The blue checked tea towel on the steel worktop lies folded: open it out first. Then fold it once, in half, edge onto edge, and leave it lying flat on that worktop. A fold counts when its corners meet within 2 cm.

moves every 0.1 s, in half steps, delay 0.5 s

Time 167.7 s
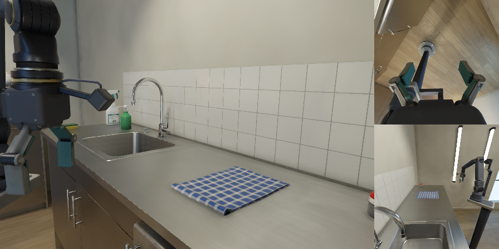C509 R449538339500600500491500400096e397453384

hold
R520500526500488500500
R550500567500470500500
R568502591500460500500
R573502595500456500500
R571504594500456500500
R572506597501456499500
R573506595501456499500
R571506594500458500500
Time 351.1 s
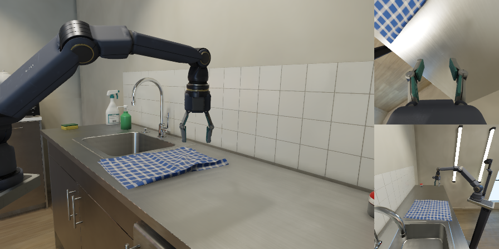C509 R509543434500599512600500496054e445484387

R516526614511544485500
R517532612512544484500
R517538610512540484500
R515550600513536485500
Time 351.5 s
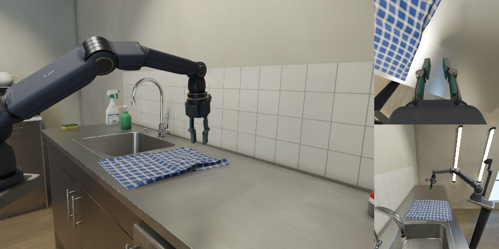C509 R512549460509598516591498458029e449488404

R509574573511526488500
R508590542507514493500
R507584517504506496500e509542511
R503564503e510528498
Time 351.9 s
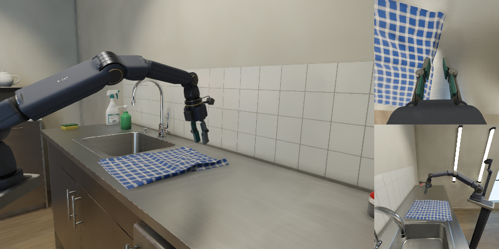C509 R515555482522596517574495433029e449495423

R501538499e506514497
R501518499e504506498
R501508499
R501504499500500500512
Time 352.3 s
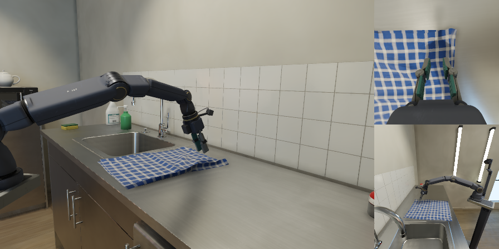C509 R517571502535592518555495417029e447508438

R500502497
R501502496500500500523
R505502494
R507502493499500499534
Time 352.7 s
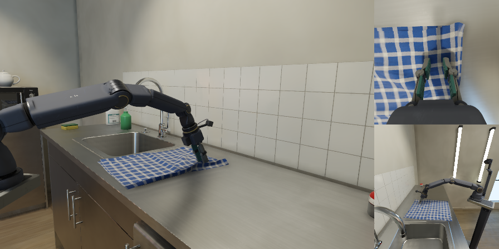C509 R518581503536591519555495416029e448512438

R507504490
R507504490500500500534
R509504490
R508504491500500500529
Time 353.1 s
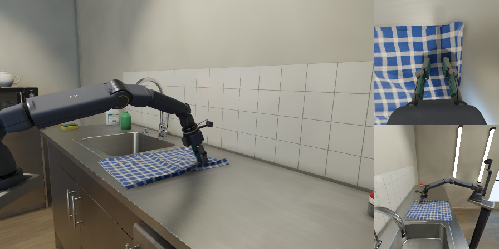C509 R518581502536591519555496416029e449512437

R508504491
R509504490500500500522
R511506491
R510506492
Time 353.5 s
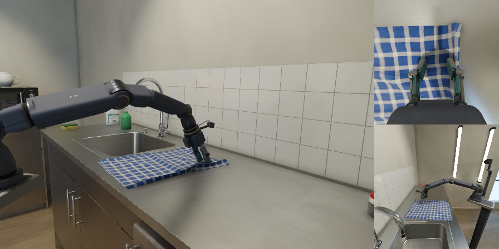C509 R519582500537591519555495416055e449512436

R510508492
R510508492
R507504495
R503494497
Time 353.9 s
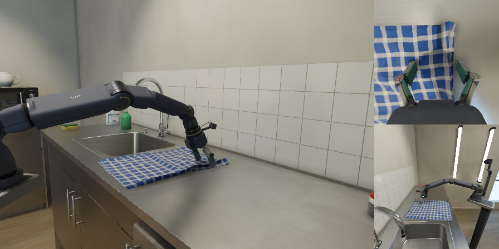C509 R521583498537591519555495416092e450513435

R500470500
R499446501
R499436501
R486438498497496503500
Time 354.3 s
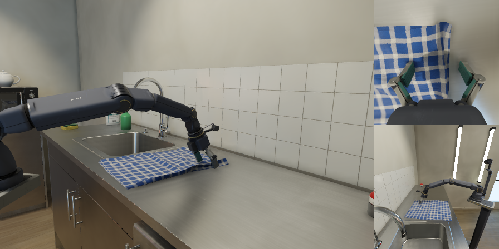C509 R523584496536591519555495416096e451515435

R446436489489482512500
R413434481484468521500
R398432478483462525500
R401436478483464525500e486446468
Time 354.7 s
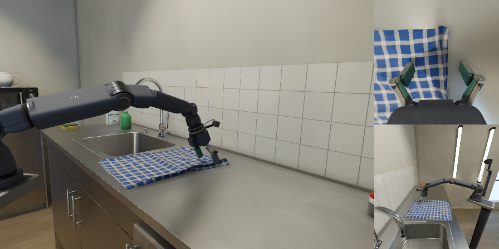C509 R524578496537591519555495416096e450512434

R420450482488472522500
R444466487494480516500
R471482493495488509500
R491496498
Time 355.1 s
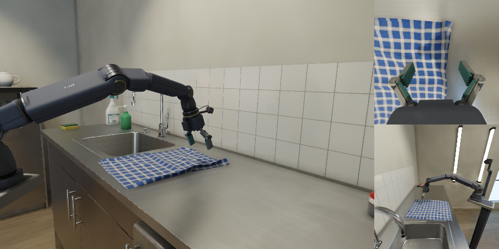C509 R513563494527595517565495425096e448499430

R499502501
hold
R486502498500496500460
R440502495500482500460
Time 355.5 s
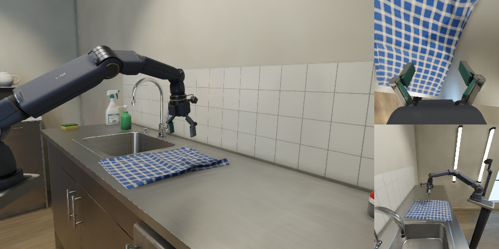C509 R496552490510599512581500441096e445489424

R399502493500466500460
R383504492500460500500
R382508496500458503500e474458466
R381510503500456503460e479470478
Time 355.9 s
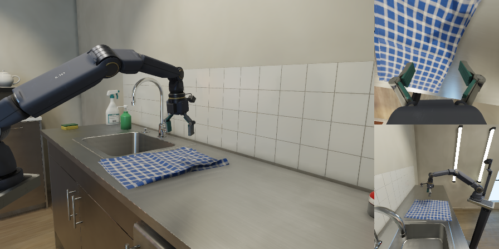C509 R494551490508599511582500443096e445489424

R383512510501454501460e480476490
R383516516501452501460e483484501
R386518522500452503460e489494512
R388524529501450501460e494502524
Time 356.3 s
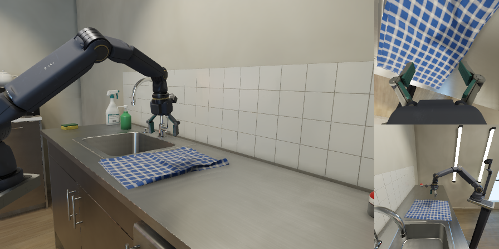C509 R476552489506599513592499462094e439478417

R391532534501450501460e500512535
R396536538503452503460
R404538538503454503466
R424532534503462503500
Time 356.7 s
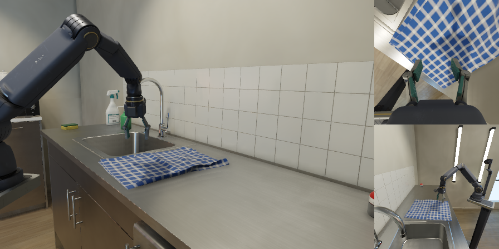C509 R450555491501599515600500495061e434473414

R448524525503474503500
R475512513503486500500
R494502503
hold
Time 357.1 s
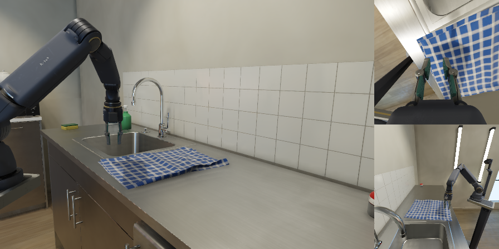C509 R428561497496599515596500529029e433475422

hold
R500500500
hold
R504518496493500499500
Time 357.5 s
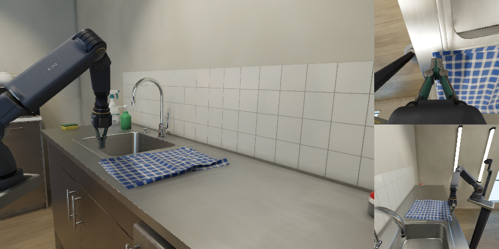C509 R413567503491598515585500552000e433478429

R510540492484500494500
R508550494482500490500
R504550496485500489500
R501542499488500492500
R500530500494500495500
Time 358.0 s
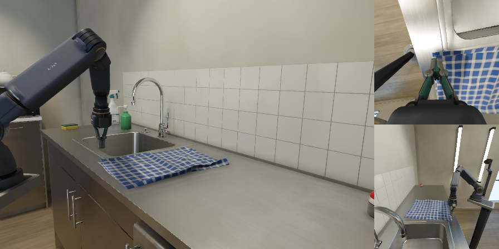C509 R413567503491598515585500552000e433478429

R499520501497500497500
R496512502
R494506503e503508506
R492506503
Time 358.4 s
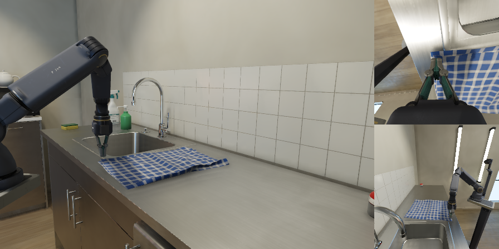C509 R414577502497600503585501553000e432483437

R492506503
R493504502
hold
hold
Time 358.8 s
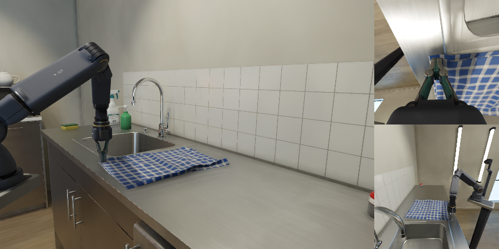C509 R414582502499600500585501552000e431485441

hold
R499476501
R500446500500500500540
R505428491503500503540
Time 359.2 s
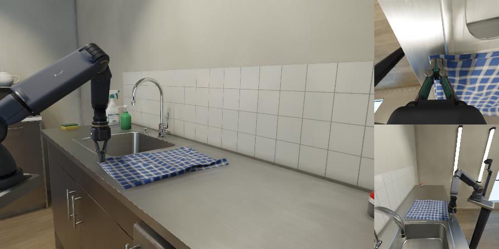C509 R413582503500600500585500552000e431486442

R508424485507500504540
R512424484509500505540
R512424484507500507540e504468442
R510424482507500507540e503472443
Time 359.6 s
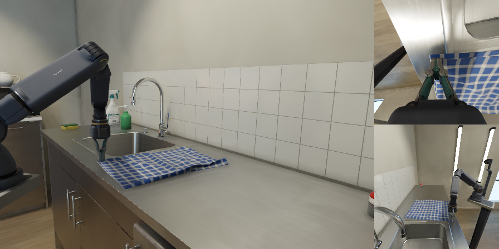C509 R413578503499600500585500552000e431485441

R510428482509500505540
R509442487507500504540
R507458493504500504540
R503478497501500501540
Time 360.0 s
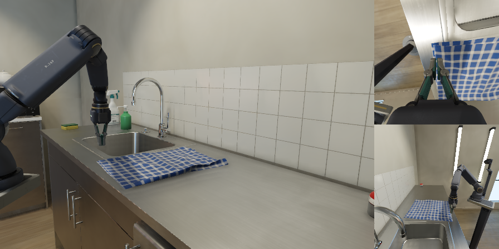C509 R415561500496600506585500552005e430476431

R501494499500500500540
R500500500500500500540
R500500500500500500535
hold
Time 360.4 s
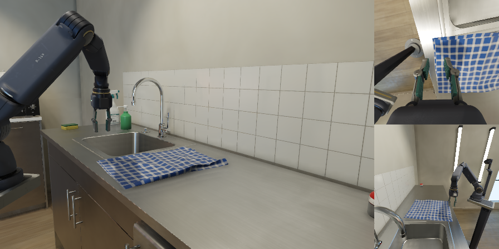C509 R417547497493599512585500552039e429470420

hold
hold
hold
hold
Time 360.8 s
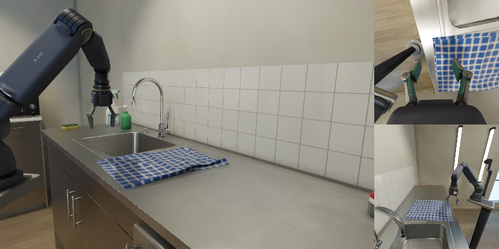C509 R417545496492599512585500552075e428469418

hold
hold
hold
hold
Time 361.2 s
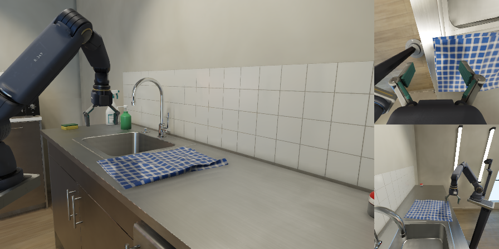C509 R417545496492599512585500552096e428469418

hold
hold
hold
hold
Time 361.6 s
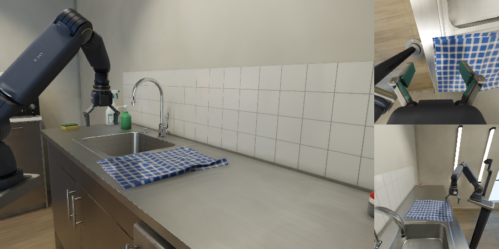C509 R417545496493599512585500552096e428469418

hold
hold
hold
hold
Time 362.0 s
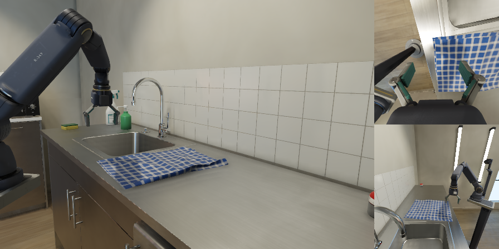C509 R417545496493599512585500552096e428469418

done
